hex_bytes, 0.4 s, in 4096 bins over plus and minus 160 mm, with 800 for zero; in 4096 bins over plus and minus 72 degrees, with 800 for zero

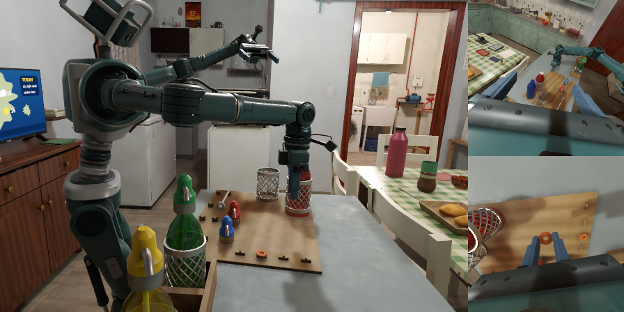R 164 286 797, -1 100 0, -4 0 -100, 26. L 108 -79 1281, 30 37 -88, -95 0 -32, 110. Base. Camera 421, 1 23 97, 100 -2 0

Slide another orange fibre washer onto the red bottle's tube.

90E4075047F87FF78EDAC800800800800800800000800800800
